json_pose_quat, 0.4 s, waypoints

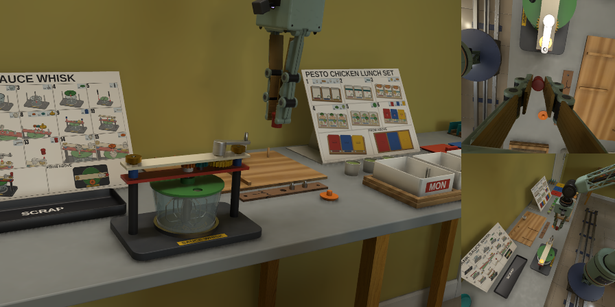R 56 -588 1102, 2 -1 -100, -1 -100 1, 24. Base. Camera 651 259 1303, -48 -83 -28, -87 48 6
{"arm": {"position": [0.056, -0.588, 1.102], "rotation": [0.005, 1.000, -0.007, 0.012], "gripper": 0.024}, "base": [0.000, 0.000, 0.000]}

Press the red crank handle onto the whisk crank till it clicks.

{"arm": {"position": [0.127, -0.594, 1.116], "rotation": [0.003, 0.999, -0.007, 0.032], "gripper": 0.000}, "base": [-0.001, 0.000, 0.000]}
